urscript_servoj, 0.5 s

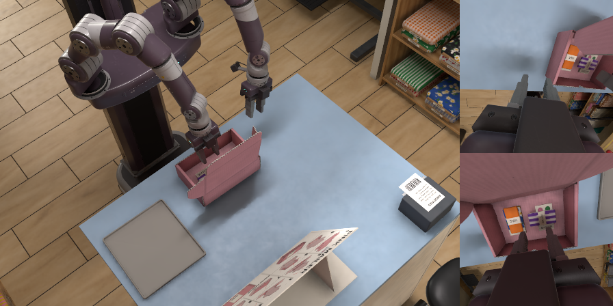R joints -25 31 25 98 -10 18 36, 442 -25 116, 14 1 -99, -4 -100 -1, 40. L joints 8 26 21 112 40 20 -44, 418 187 136, 10 -21 -97, 0 -98 21, 34. Torso joints 769. Base. Camera 1298 -513 1584, -46 31 -83, 63 77 -7
servoj([-0.4332, 0.5495, 0.4373, 1.7061, -0.1699, 0.3169, 0.6290]) # right
rq_move(147) # right
servoj([0.1336, 0.4584, 0.3718, 1.9600, 0.6918, 0.3545, -0.7758]) # left
rq_move(163) # left
set_torso([0.769])
set_base([0.000, 0.000, 0.0000])

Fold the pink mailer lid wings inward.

servoj([-0.2024, 0.4547, 0.4674, 1.8575, 0.0108, 0.2569, 0.2297]) # right
servoj([0.1344, 0.4584, 0.3721, 1.9600, 0.6916, 0.3539, -0.7764]) # left
